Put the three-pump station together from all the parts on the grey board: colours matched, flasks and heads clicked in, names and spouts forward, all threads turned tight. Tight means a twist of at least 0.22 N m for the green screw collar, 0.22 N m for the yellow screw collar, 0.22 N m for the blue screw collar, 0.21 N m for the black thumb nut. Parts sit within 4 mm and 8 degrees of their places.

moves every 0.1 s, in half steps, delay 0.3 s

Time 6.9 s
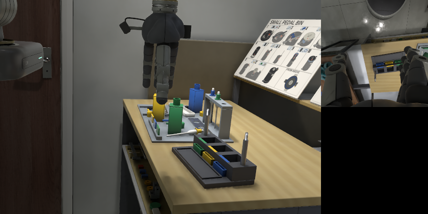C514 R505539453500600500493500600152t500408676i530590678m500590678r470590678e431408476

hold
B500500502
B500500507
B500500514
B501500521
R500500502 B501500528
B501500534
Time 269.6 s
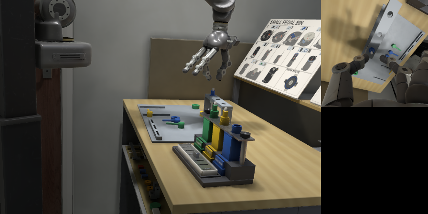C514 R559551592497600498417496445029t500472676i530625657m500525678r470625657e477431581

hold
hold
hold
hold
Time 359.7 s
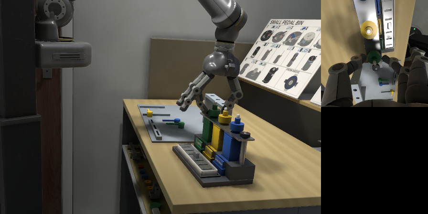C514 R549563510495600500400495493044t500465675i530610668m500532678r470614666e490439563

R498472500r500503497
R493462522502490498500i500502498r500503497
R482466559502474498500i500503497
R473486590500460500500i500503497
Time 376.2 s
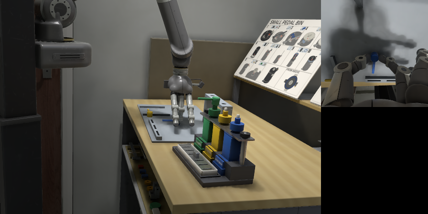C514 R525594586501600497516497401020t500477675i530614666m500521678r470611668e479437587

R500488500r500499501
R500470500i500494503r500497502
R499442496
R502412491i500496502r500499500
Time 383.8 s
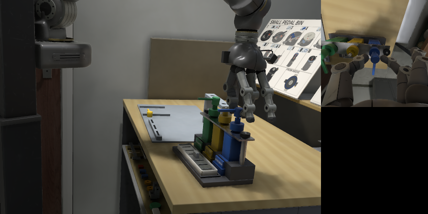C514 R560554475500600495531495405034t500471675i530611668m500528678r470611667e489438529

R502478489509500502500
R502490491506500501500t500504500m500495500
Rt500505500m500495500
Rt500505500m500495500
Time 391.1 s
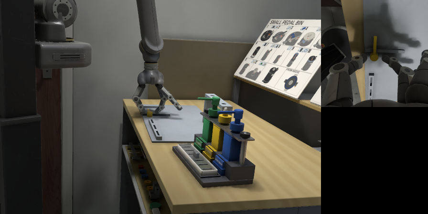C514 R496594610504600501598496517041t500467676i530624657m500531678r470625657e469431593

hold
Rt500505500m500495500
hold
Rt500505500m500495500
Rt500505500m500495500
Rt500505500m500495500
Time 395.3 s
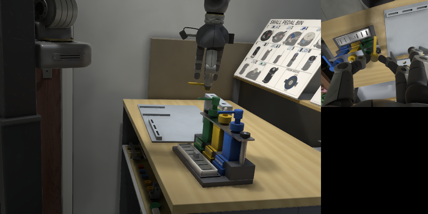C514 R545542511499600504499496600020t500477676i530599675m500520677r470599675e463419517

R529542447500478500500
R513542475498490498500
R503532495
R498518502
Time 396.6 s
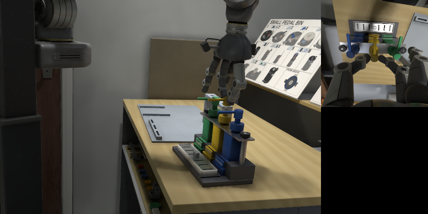C514 R554550492498600503473497596020t500477675i530599675m500520677r470600675e472431507

R500504500i500496502r500496502
R500506500
R500508500
R500510500
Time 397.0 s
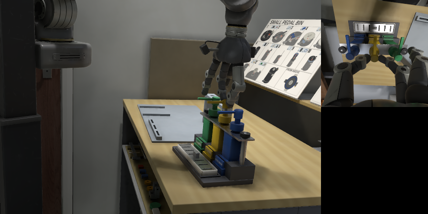C514 R554552492498600502474498597019t500478675i530596675m500520677r470599675e473431507

R500512500
hold
hold
R500518500
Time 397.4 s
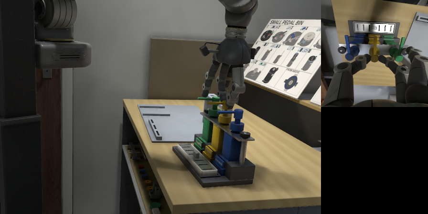C514 R554553492498600502474498597019t500478675i530595676m500520677r470596676e473432506

R500526500
R498530500
R498532500
R498526500e504512489
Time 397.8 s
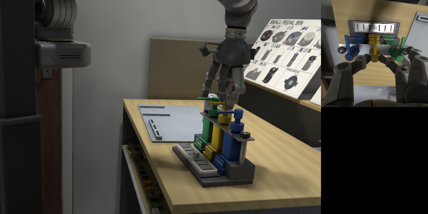C514 R554553492499600502474498597018t500479674i530595676m500520677r470596676e473432506

R500512502
R500508502
R500502500500500500500
hold
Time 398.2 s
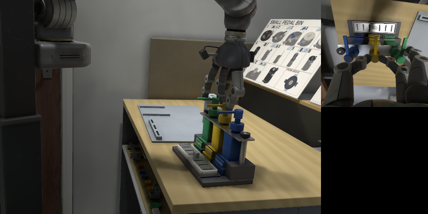C514 R554555492499600502474498597018t500479674i530595676m500521677r470596676e473433505

hold
R500500500
hold
hold
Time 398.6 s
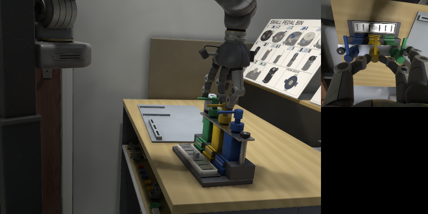C514 R554554492499600502474498597019t500479674i530595676m500521677r470596676e473433505

hold
R500502500t500520492m500466485r500499500
Rt500508497m500485495
R500504502t500499500m500500501r500501500
Rt500498500m500502500r500501500
R500504500t500498500m500503500
Rt500497500m500503499
Rt500497500m500503500
Rt500497500i500504498r500503498
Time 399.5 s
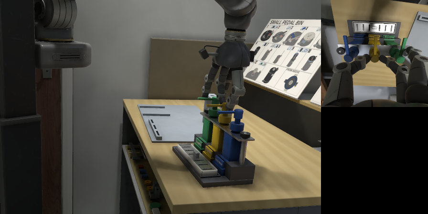C514 R554555492499600502474498597024t500476674i530595676m500524678r470596676e473433505

R500496500t500497501i500516491m500502501r500516491
R500484500t500496501i500517491m500502500r500522487
R500466500i500516490m500502500r500518488
R498444500i500515489r500512491
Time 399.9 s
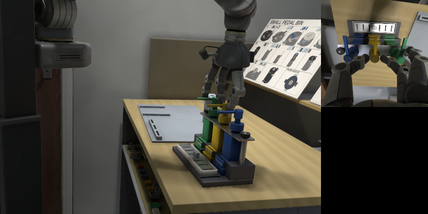C514 R554555492499600502474498597030t500473675i530600674m500527678r470601673e473433505

R500428500i500512491r500505496
R500428500
R500438502i500503497r500505496
R500456502
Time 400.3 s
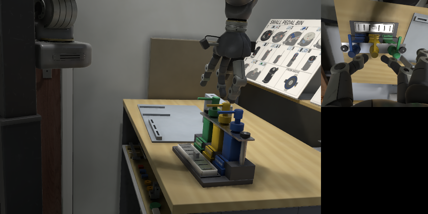C514 R554543492499600502474498597034t500470675i530621660m500528678r470619662e469428508

R500474500i500503497r500503497
R500486500i500505496
Rr500503497
R500498500i500503497r500504496
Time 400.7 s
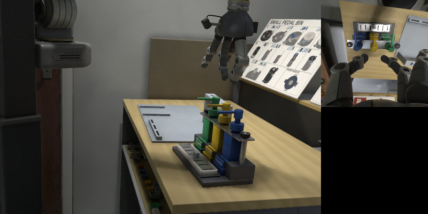C514 R554533492499600502474498597035t500470675i530621660m500528678r470622659e466425510

R500500500
hold
hold
hold
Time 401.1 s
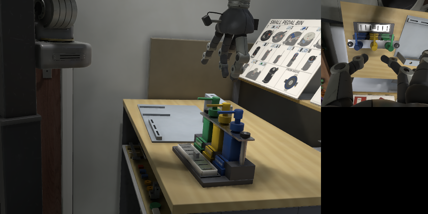C514 R554532492499600502474498597035t500470675i530625657m500528678r470622659e466424510

hold
R500502500
hold
hold
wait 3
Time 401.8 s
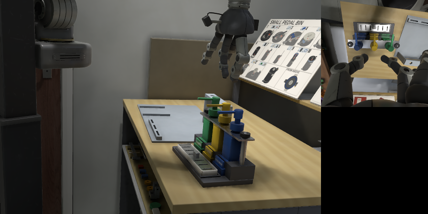C514 R554533492499600502474498597035t500470675i530625656m500528678r470622659e467425510

hold
hold
hold
hold
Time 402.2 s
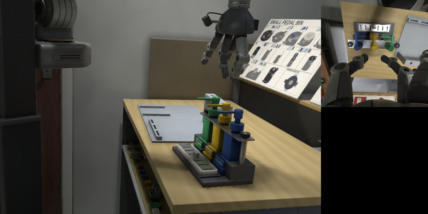C514 R554533492499600502474498597035t500470675i530625656m500528678r470622659e467425510

hold
hold
hold
hold
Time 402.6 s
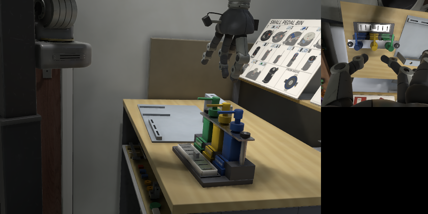C514 R554533492499600502474498597035t500470675i530625656m500528678r470622659e467425510

done
